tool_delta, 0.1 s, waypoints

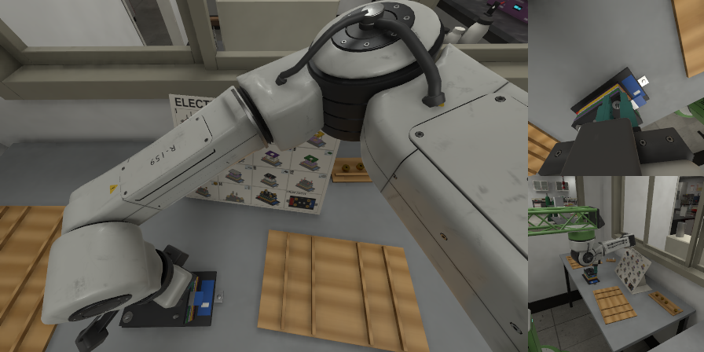R -170 436 14, 0 100 0, 90 0 -43, 17. Base. Camera 528, 0 85 52, 100 0 0

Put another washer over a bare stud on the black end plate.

R500500500500500500508 B500499500
